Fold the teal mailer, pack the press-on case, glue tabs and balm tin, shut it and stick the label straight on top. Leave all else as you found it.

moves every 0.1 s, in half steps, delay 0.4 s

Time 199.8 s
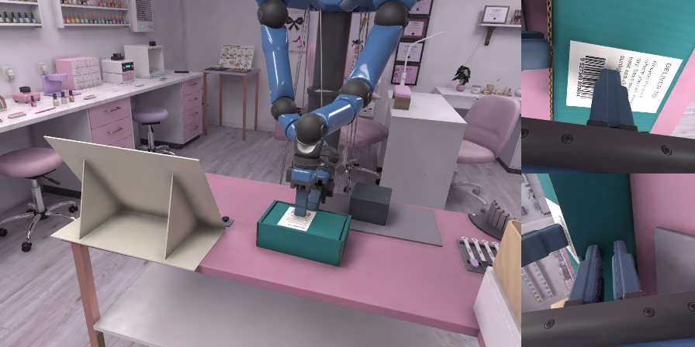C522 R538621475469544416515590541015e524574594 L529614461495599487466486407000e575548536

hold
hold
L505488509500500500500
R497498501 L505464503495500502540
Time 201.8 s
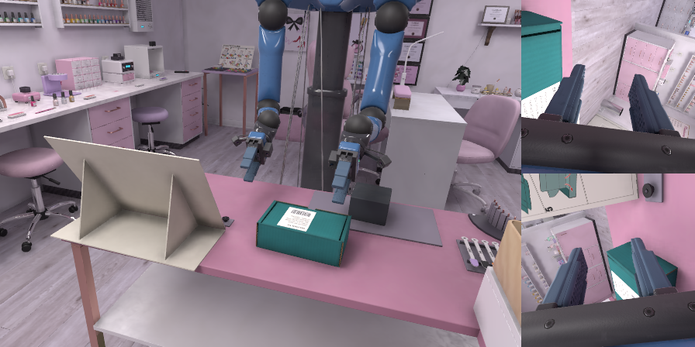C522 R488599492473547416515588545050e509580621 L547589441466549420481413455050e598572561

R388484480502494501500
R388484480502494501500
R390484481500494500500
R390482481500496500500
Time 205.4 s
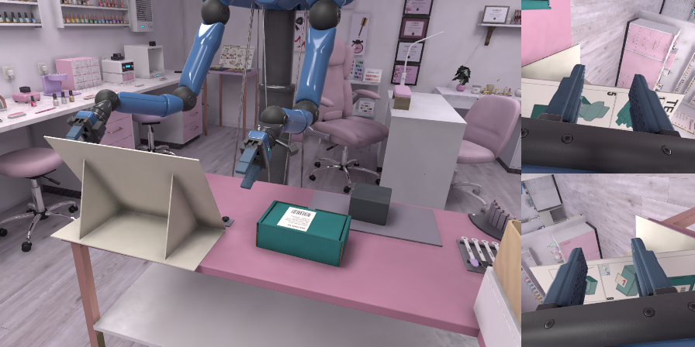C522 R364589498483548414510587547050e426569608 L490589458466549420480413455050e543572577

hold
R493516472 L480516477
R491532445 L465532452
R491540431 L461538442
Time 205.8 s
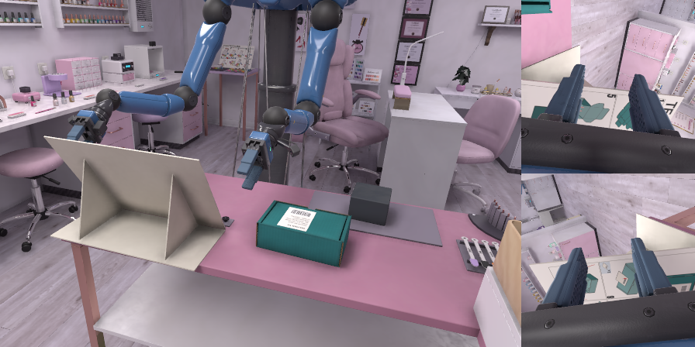C522 R365589497483549414510587548050e426569608 L491589458465549420481413455050e543572577

R492540434 L460538444
R497530445 L459530456
R505520462 L463520471
R516510476 L466510488
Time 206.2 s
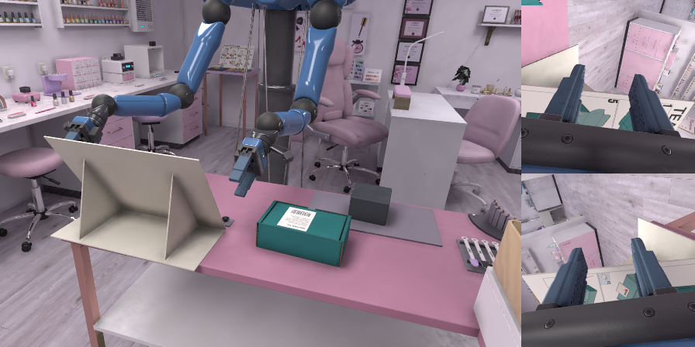C522 R363593490483548414510588547050e423566604 L485593451465549420480413456050e540570572

R523504484 L471504501
R520500490 L478500505
R516500494 L484500506
R512500497 L487500505
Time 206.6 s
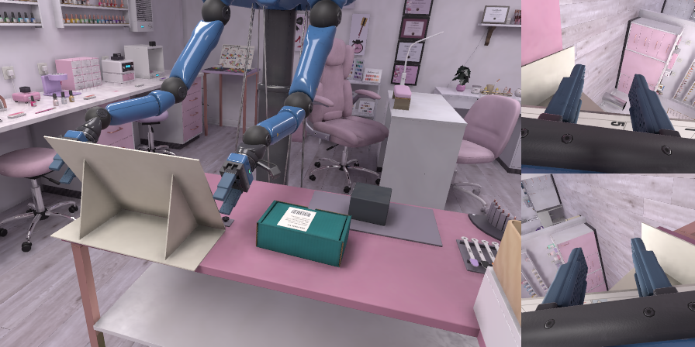C522 R363600479483549414510587548050e419558594 L477600442466549420480413455050e533562561

R512500497 L487500505500502500500
hold
hold
R513476495 L488474506
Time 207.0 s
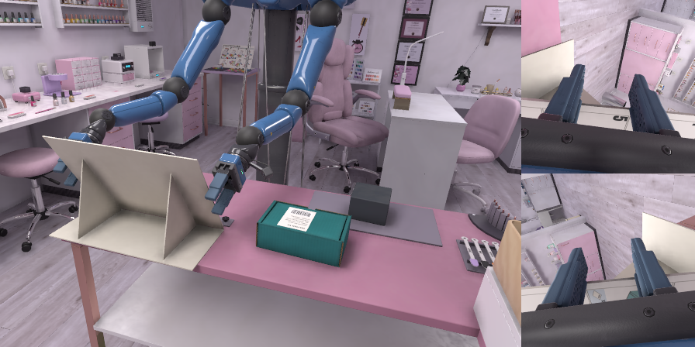C522 R366600477482548414510588547049e421558593 L473600443466549420481413455050e530560560

R514450498 L490450506
R518438504 L493434510
R523440511 L500436520
R535446525 L510444536
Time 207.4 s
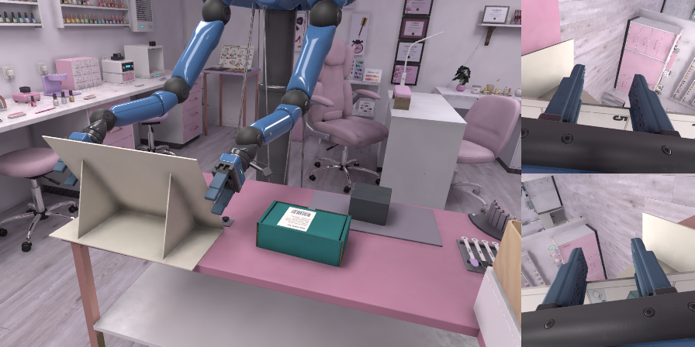C522 R366600477482548414511587547049e421558593 L473600443466549420481413455050e530560560

R546458542 L521456550
R557474558 L533470566
R564486570 L539482581
R567494578 L542492589
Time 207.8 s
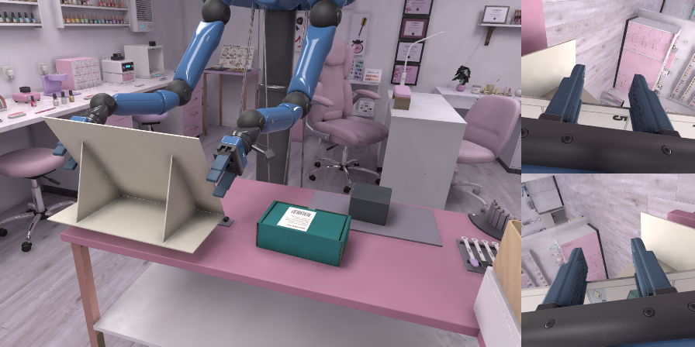C522 R368587479481548414511588547049e423561595 L474587445466549420481413455050e532562562

R565496582 L541496590
R565500582 L541498590
R565502582 L541498590
R565502582 L541498590
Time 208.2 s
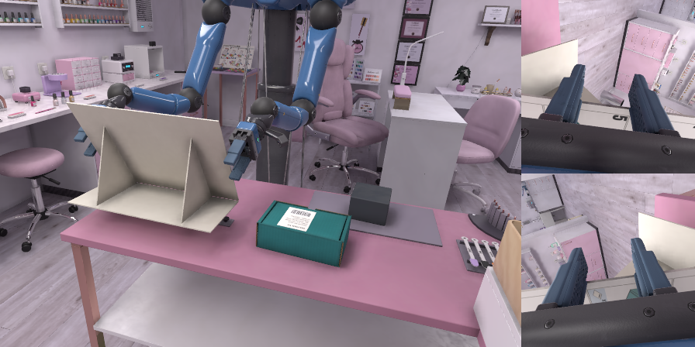C522 R378582493481549415511587547049e431570607 L484582460466549420481413455050e539570574

R566500585 L541500590
R566500585 L541498590
R565500582 L541498590
R568502576 L543502587
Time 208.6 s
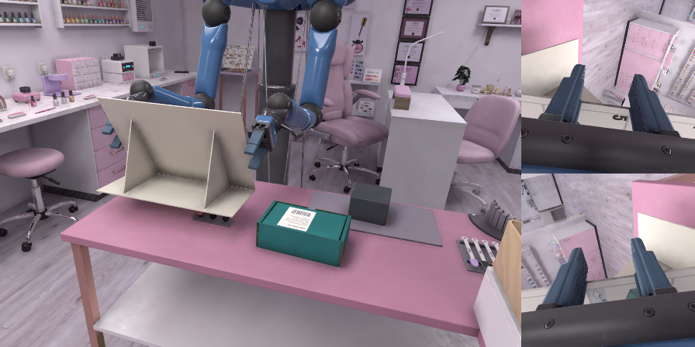C522 R390582512481548415511587547049e442577623 L496582478466549420481413455050e548578592

R570508567 L545506577
R573518546 L549516554
R577528525 L552526531
R575534505 L550534511
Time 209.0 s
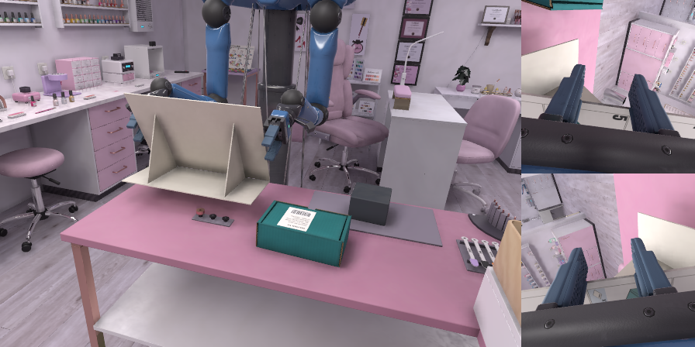C522 R401583531481548415511588547049e454580641 L508583497466549420482413455050e558580611

R569540491 L545538499
R555544486 L530542492
R542542487 L516542494
R528542491 L503542499
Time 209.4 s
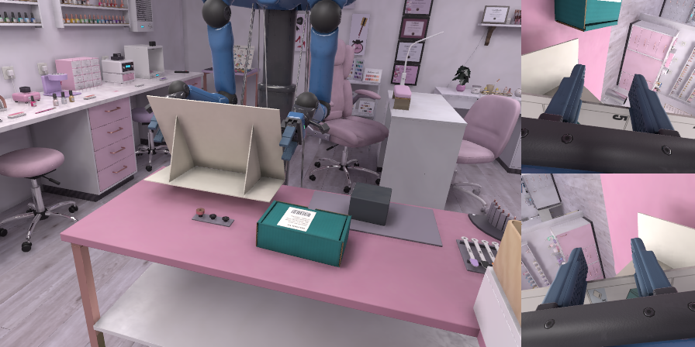C522 R413586540481548415511588547049e463578657 L519586506466549419482413455050e563578627

R518538495 L494538504
R514522498 L489524504
R513510500
hold
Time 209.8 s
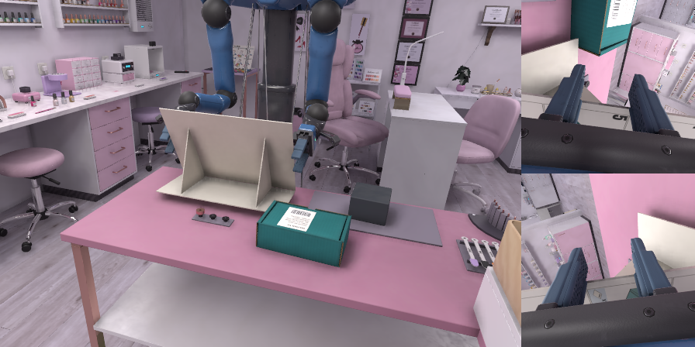C522 R423596538481548414511588547049e462577662 L529596504466548419482412455050e560578630

hold
R496502503 L504502500
R479498508501496503540 L521498497501504498540
R465488514501498503540 L539486492499502497540
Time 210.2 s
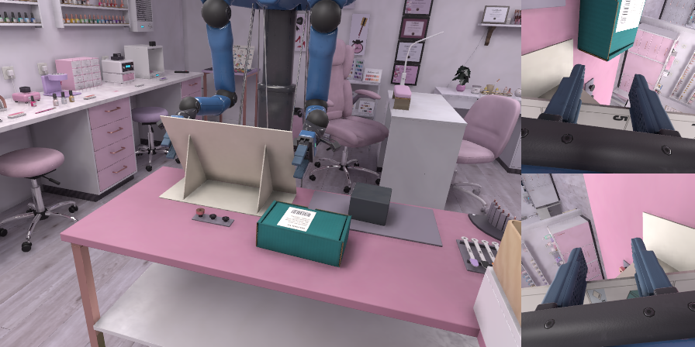C522 R423600538481548414512588547050e462577663 L529600504466548419482412455050e560578631

R458476522502498501540 L547476494499502497540
R451464528500500500540 L554466494499500497540
R446456530499500502540 L560456495500500500532
R442450528 L564448491
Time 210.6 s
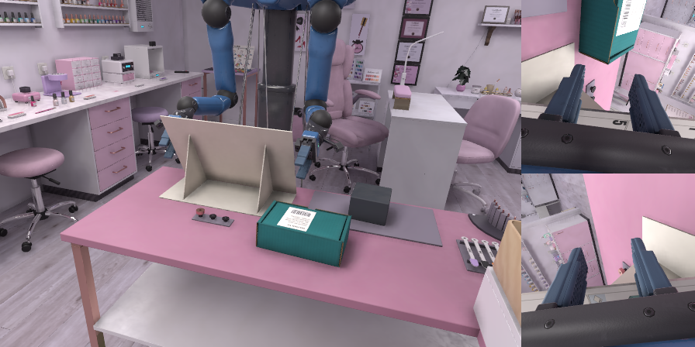C522 R420600539482548414511588547050e463577663 L533600504465549420481413455050e559578630

R441448525 L562446485
R463466513 L538466489
R488490503 L512490497
hold
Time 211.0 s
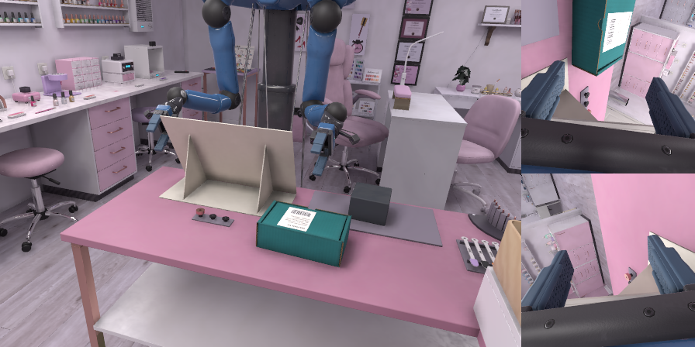C522 R409592545483548414510588547089e467577659 L545591502465548420481413456090e556578628

R499500502
hold
hold
L501500498
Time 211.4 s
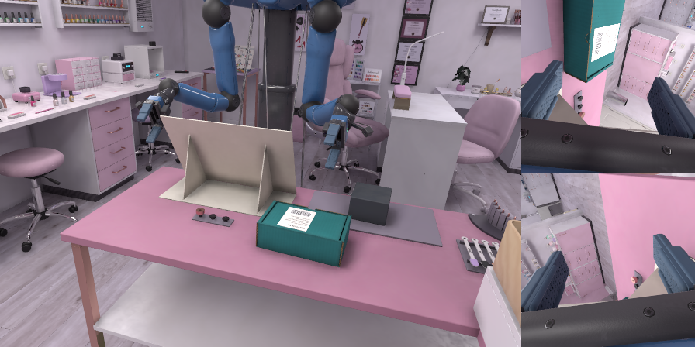C522 R403586548483548414510588547093e466578654 L552586501465549420480413455094e555579622

hold
hold
hold
R500498500
hold
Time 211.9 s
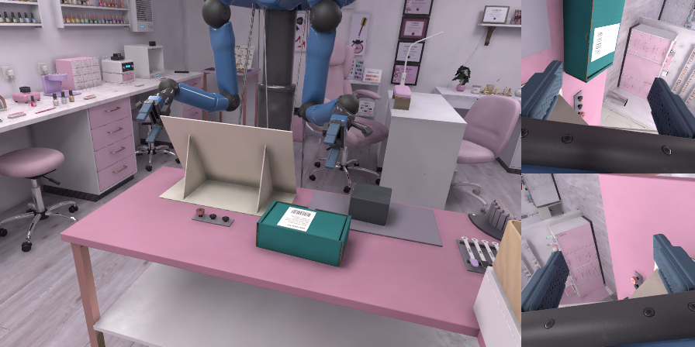C522 R403586548482548414510588547093e466578654 L552586501465549420480413456094e555579622

hold
hold
hold
hold
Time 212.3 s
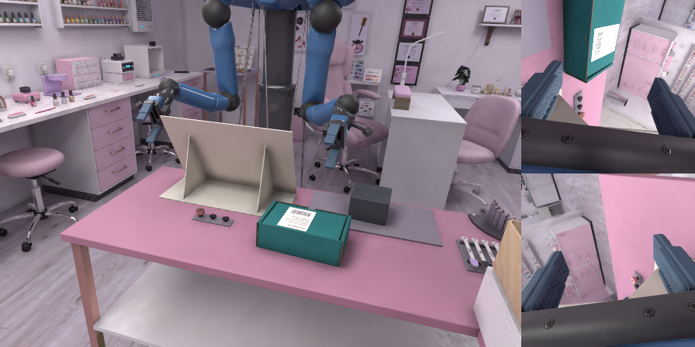C522 R403586548482548414510588547093e466578654 L552586501465549420480413456094e555579622

hold
hold
hold
hold
